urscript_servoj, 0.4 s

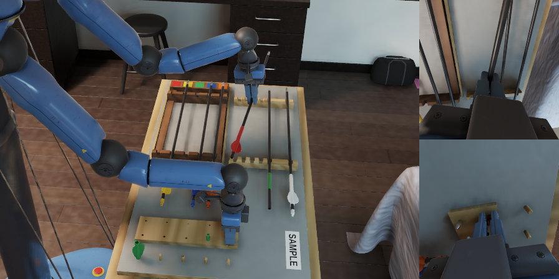R joints -3 30 58 0 -88 2, 605 -191 47, -1 0 -100, 1 -100 0, 9. L joints 12 34 74 3 -99 70, 646 324 174, 15 -2 -99, 98 -15 15, 8. Torso joints 793. Base. Camera 626 -1285 1229, -6 79 -61, 100 9 1
servoj([-0.0461, 0.5161, 1.0139, 0.0039, -1.5352, 0.0403]) # right
rq_move(230) # right
servoj([0.2096, 0.5852, 1.2894, 0.0550, -1.7352, 1.2170]) # left
rq_move(234) # left
set_torso([0.793])
set_base([0.000, 0.000, 0.0000])

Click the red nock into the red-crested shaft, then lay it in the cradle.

servoj([-0.0404, 0.4973, 1.1116, 0.0295, -1.6034, 0.0357]) # right
rq_move(255) # right
servoj([0.2094, 0.5850, 1.2904, 0.0547, -1.7353, 1.2172]) # left
rq_move(255) # left
set_base([0.000, 0.000, -0.0001])
